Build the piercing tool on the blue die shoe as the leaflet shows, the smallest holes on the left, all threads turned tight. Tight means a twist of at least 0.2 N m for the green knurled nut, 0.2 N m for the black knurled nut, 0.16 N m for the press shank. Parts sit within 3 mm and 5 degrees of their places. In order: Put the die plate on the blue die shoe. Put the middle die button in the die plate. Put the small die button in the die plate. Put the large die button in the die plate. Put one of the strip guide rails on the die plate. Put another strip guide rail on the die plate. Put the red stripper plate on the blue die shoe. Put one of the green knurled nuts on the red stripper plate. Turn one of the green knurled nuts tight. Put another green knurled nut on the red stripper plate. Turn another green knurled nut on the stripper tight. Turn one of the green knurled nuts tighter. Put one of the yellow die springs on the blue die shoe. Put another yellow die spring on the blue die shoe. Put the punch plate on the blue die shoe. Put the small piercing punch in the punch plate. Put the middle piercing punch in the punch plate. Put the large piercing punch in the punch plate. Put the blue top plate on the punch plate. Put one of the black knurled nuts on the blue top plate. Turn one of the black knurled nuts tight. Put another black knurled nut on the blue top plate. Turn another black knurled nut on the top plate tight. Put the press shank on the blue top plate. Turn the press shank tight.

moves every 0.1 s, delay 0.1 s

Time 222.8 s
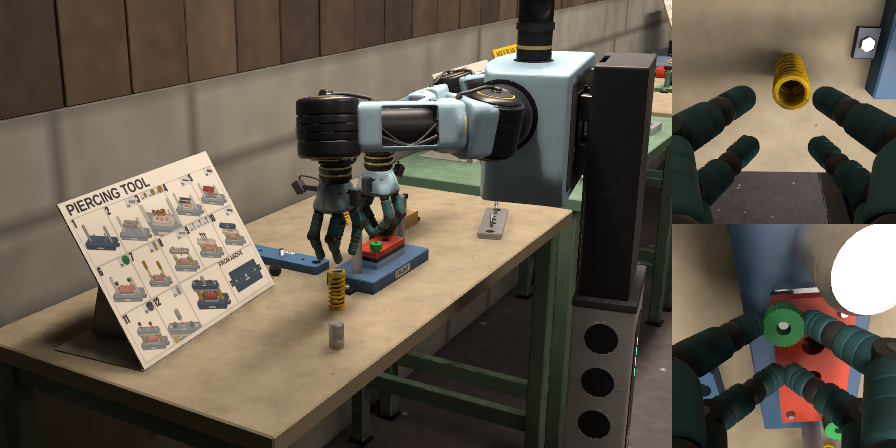C518 R520648699500600500581500441018t518483630i519517630m481506626r481494626e568586759 L498639640500600500553500585033t519525631i519475631m481475631r481525631e497566565

R497499509500564500500t500511496i500481492m500494497r500506497e504503502
R499499510500563500500t500510497i500483494m500496498r500504498
R500499508500553500500t500509497i500485495m500497499r500502499
R501499505500534500500t500508498i500486495m500499500r500501500
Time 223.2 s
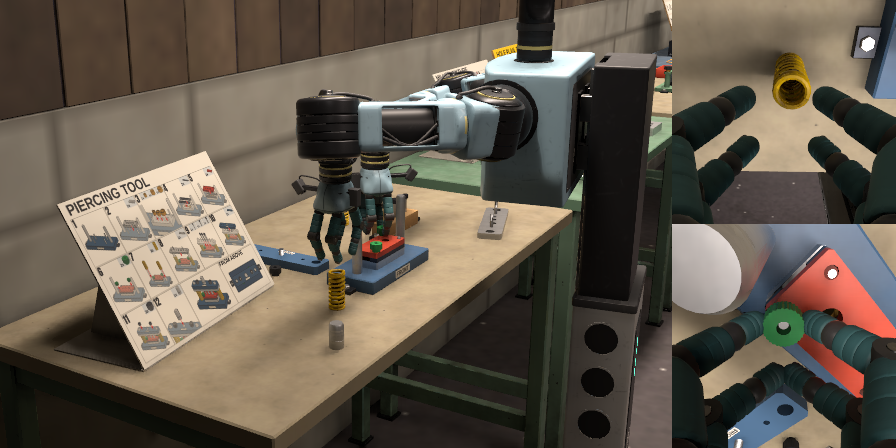C518 R519648702500600500523500403018t518483630i519517631m481506627r481494627e569587759 L499639640500600500553500585033t519525631i519475631m481475631r481525631e497566565

Rt500507498i500487495r500501500
Ri500488496m500500499r500501500
Rt500506498i500489496m500501500r500499500
Rt500505499i500490497m500502501r500498501
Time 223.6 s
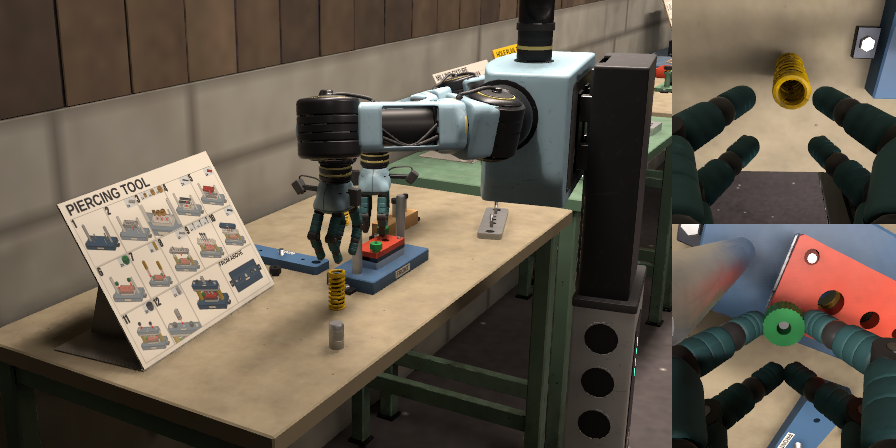C518 R519648704500600500486500401019t518482631i519518631m481507628r481493628e570588760 L499639640500600500553500585033t519525631i519475631m481475631r481525631e497566565

Rt500504499i500493498
Rt500501499i500497499m500499500r500501500
R501500500500497500500t500499500i500501500m500500499r500500499
R501500497500481500500t500497500i500503500m500502500r500498500
R501500494500462500500t500497500i500503500m500503500r500497500
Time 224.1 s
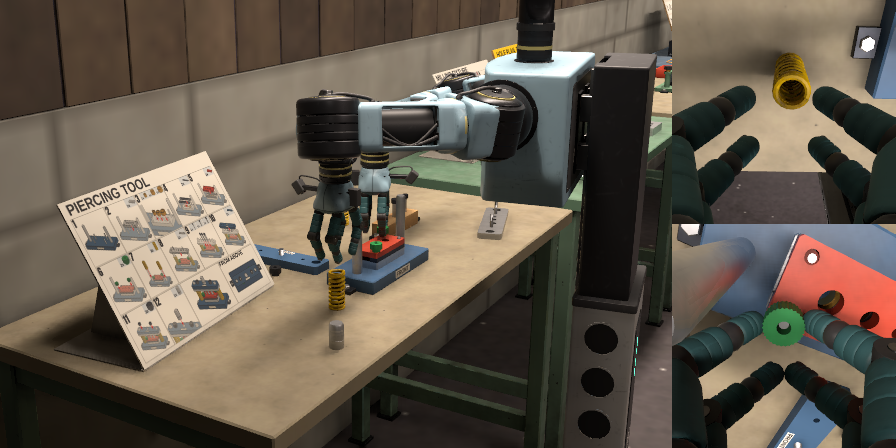C518 R519648704500600500487500401022t518481631i519519631m481508628r481492628e570588760 L498639640500600500553500585033t519525631i519475631m481475631r481525631e497567565

R502499492500447500500m500503500
R503499491500440500500t500501500m500506501r500493501
R505499491500437500500t500501500m500508502r500492502
R507500491500437500500t501500500m500508502r500492502e495492499
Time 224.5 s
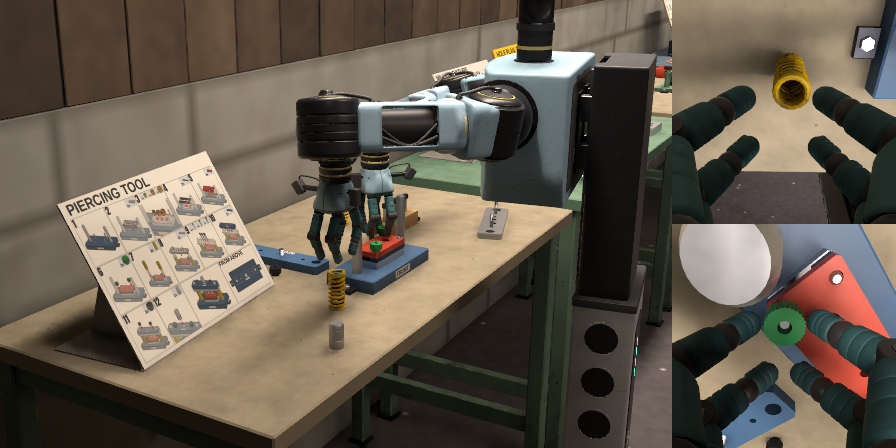C518 R519648701500600500542500409026t518479631i519522631m481513628r481487628e569587759 L498639640500600500553500585033t519525631i519475631m481475631r481525631e497567565

R508500493500436501500t500499500m500506502r500494502
R509500494500436501500m500504502
R510499496500436500500m500503501r500497501
R510499497500440500500t500504501i500495500m500497501r500503501
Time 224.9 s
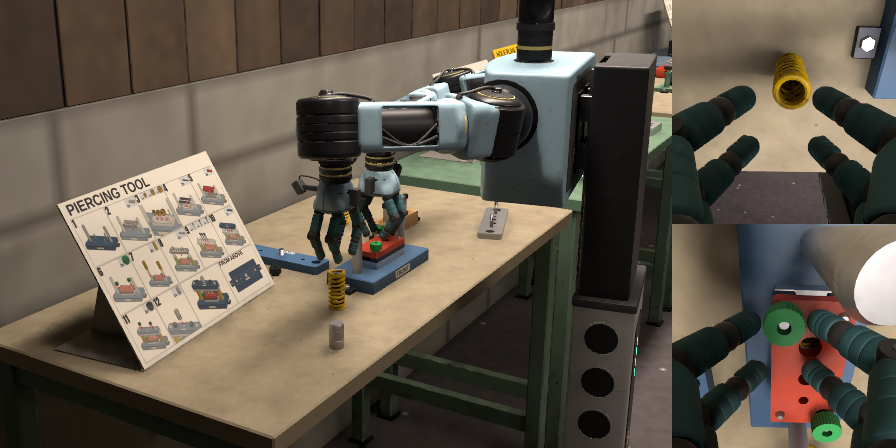C518 R521648699500600500591500458027t518479631i519522631m481520631r481480631e568585759 L498639640500600500553500585033t519525631i519475631m481475631r481525631e497566565

R508499499500457500500t500504500
R505500500500479500500t500502500i500498500m500499500r500501500
R500500500500510500500t500504498i500492497m500493497r500507497
R495500501500535500500t500509497i500485495m500486495r500514495
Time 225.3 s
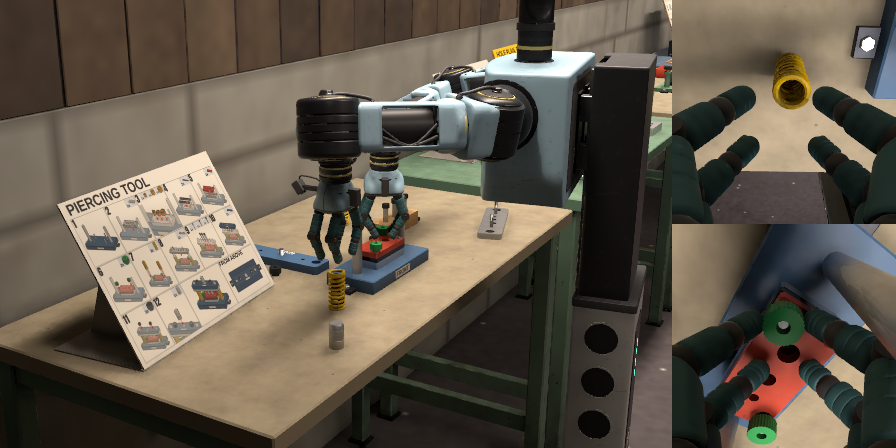C518 R523648699500600500600500501022t518481631i519519631m481518631r481482631e568584760 L498639640500600500553500585033t519525631i519475631m481475631r481525631e497566565

R493500502500552500500t500512495i500482492m500483493r500517493
R492499503500560500500i500481492m500487494r500513494e498503498
R493499505500563500500t500510496i500483493m500495497r500505497
R494499506500563500500t500508497i500485494m500497499r500503499
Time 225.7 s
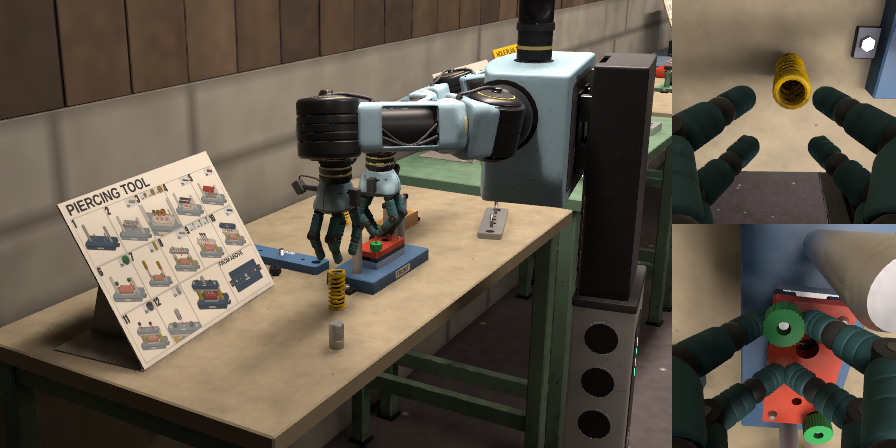C518 R521648699500600500590500456019t518483630i519517631m481506627r481494627e568585759 L498639640500600500553500585033t519525631i519475631m481475631r481525631e497566565

R495499507500563500500m500498499r500502499
R496499508500564500500i500486494
R498499509500564500500i500486495
R499499509500561500500t500506498i500490496m500498499r500502499
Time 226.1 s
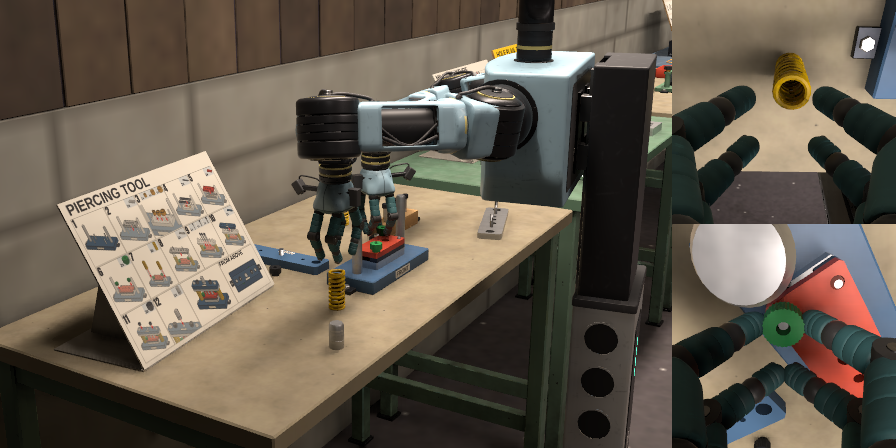C518 R519648701500600500532500405019t518482630i519517631m481507627r481493627e569587759 L498639640500600500553500585033t519525631i519475631m481475631r481525631e497566565

R500499507501544500500t500502500i500496499m500499500r500501500
R500499504501521500500t500499500i500501500m500501500r500499500
R501499499500490500500t500497500i500503500m500503500r500497500
R501500494500465500500e495494499
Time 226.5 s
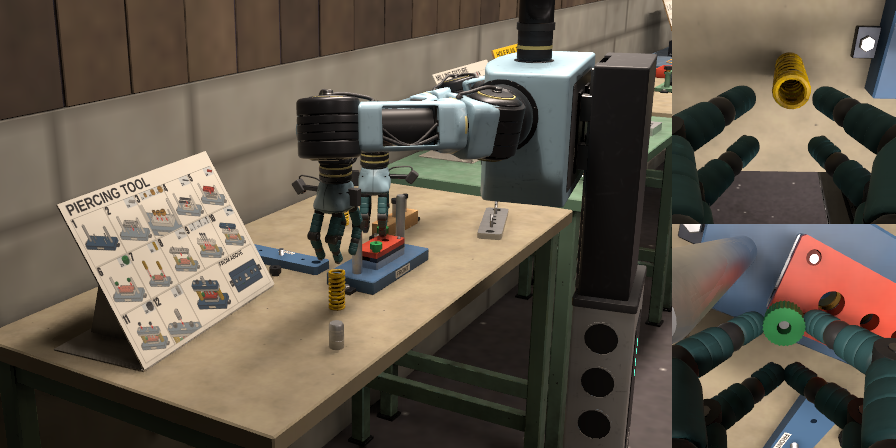C518 R519648704500600500488500401022t518481630i519519631m481508627r481492627e570589760 L499639640500600500553500585033t519525631i519475631m481475631r481525631e497566565

R502500492500448500500
R504500491500440500500t500501500m500503501r500497501
R506499491500437500500t500501500m500508502r500492502
R507499491500436500500t500500501m500509503r500491503
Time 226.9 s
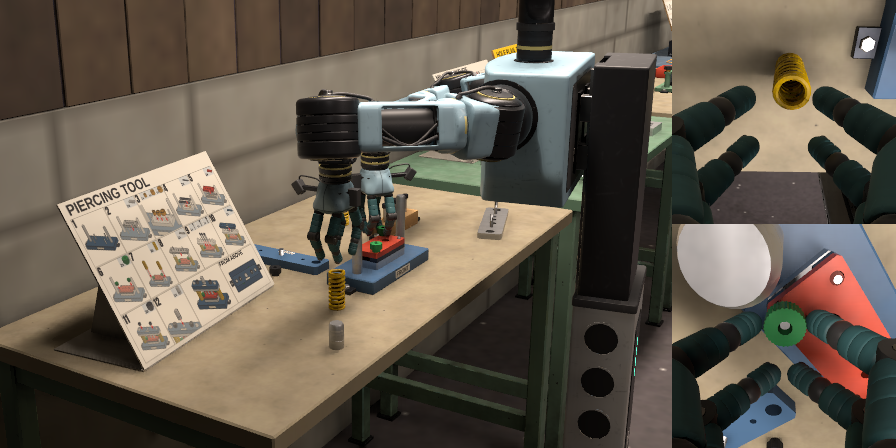C518 R519648701500600500542500409025t518480630i519521631m481511627r481489628e569587759 L498639640500600500553500585033t519525631i519475631m481475631r481525631e497566565

R508499493500436500500m500508503r500492503
R509500494500437500500t501499500m500505502r500495502
R510500496500437500500m500504501r500496501
R510500497500440500500t500504500i500496500m500498501r500502501e500491502
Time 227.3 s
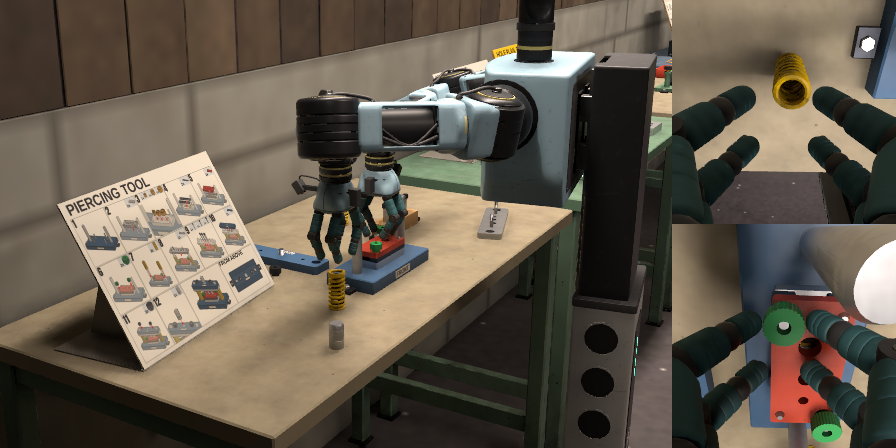C518 R521648699500600500591500458026t518479631i519521631m481519631r481481631e568585759 L498639640500600500553500585033t519525631i519475631m481475631r481525631e497566565

R508499499500456500500t500506499i500491498m500491498r500509498e501493502
R504499499500479500500t500503500i500496500m500497500r500503500e500496501
R500499500500510500500t500506498i500490497m500491497r500509497
R495499501500535500500t500513494i500480491m500483492r500517492
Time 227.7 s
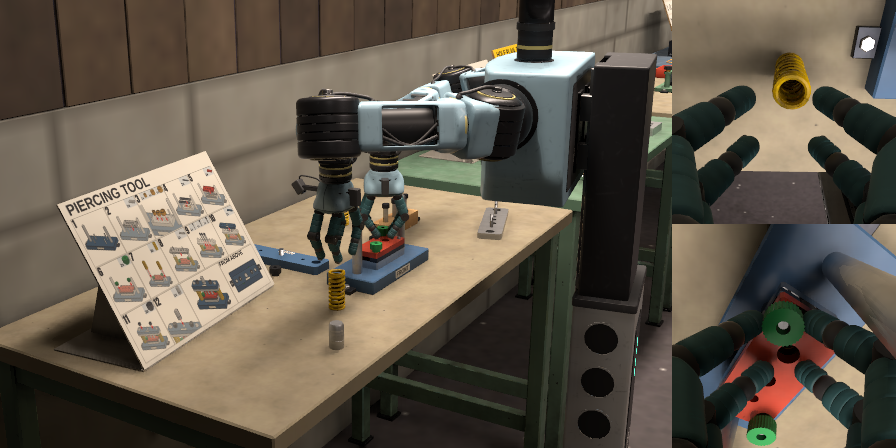C518 R523648698500600500600500501021t519481631i519518631m481515630r481485630e568583759 L499639640500600500553500585033t519525631i519475631m481475631r481525631e497566565

R493500502500552500500t500516493i500477489m500480490r500520490
R492500503500560500500t500513495i500480491m500489495r500511495
R493499505500563500500i500481492m500493497r500507497
R494499506500563501500t500511497i500482493m500494498r500506498e501505499
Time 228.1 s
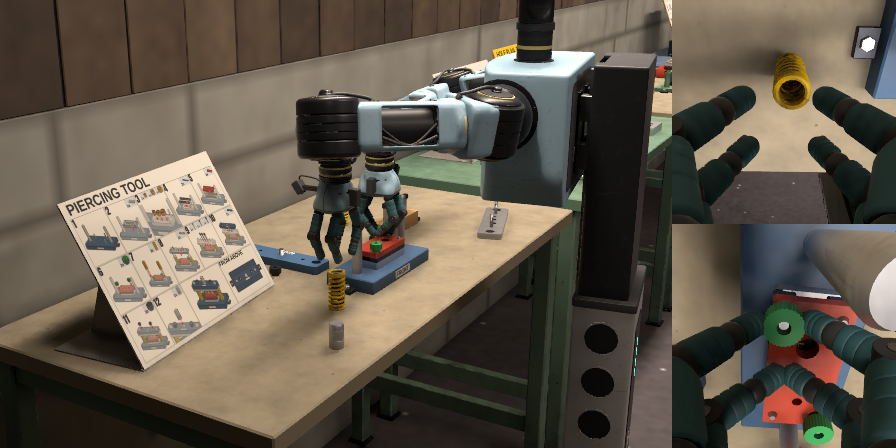C518 R521648699500600500586500449018t519483630i519517630m481506626r481494627e568585759 L498639640500600500553500585033t519525631i519475631m481475631r481525631e497566565

R495499508500563501500i500483494m500495498r500505498e502503500
R496499508500563500500t500510497i500484494m500496498r500504498e504503502
R498499509500564500500t500509497i500486495m500498499r500502499e505504502
R499500509500561500500t500507498i500488496m500500501r500500501e505504502
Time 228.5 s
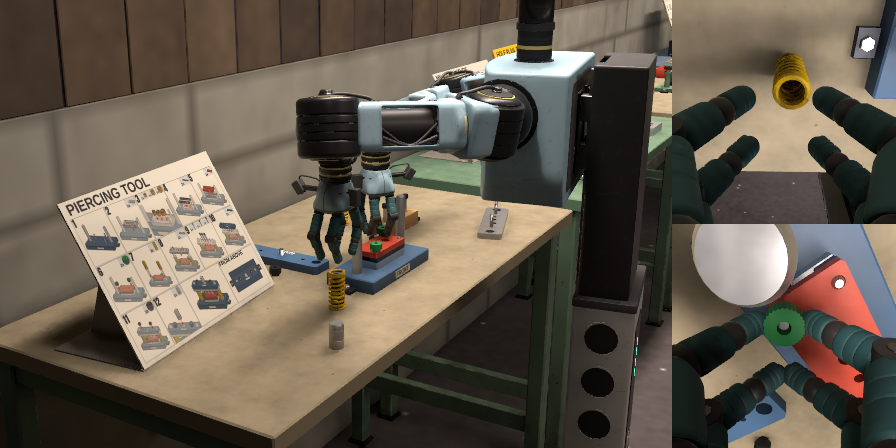C518 R519648701500600500541500409019t518483631i519518631m481506627r481494627e569587759 L498639640500600500553500585033t519525631i519475631m481475631r481525631e497566565

R500500507500544500500t500506498i500490497m500501501r500499501
R501499504500525500500i500491497m500502501r500498501
Rt500505499i500492498m500503501r500498501
Rt500504499i500493498m500503501r500497501
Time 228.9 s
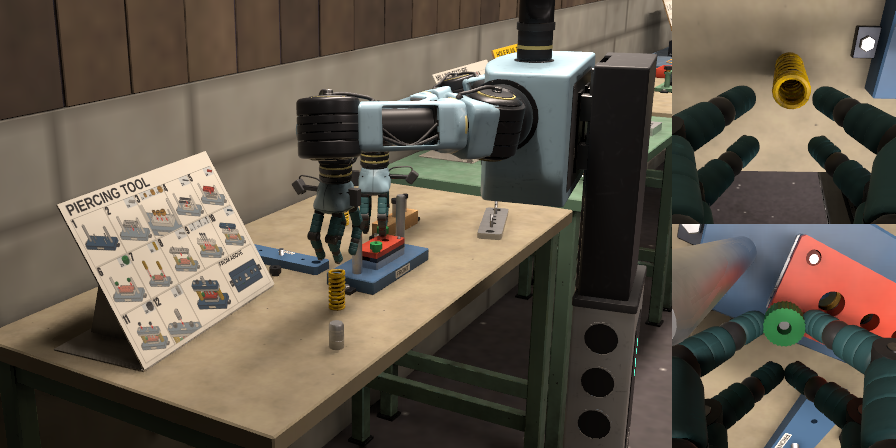C518 R519648704500600500486500401019t518482631i519518631m481508628r481492628e570588760 L499639640500600500553500585033t519525631i519475631m481475631r481525631e497566565

Rt500503499m500503501r500497501
Ri500494498m500503501r500497501
Rt500502499i500497499m500501500r500499500
Rt500501500i500499500m500499500r500502500
R501500498500489500500t500498500i500502500m500501500r500500499
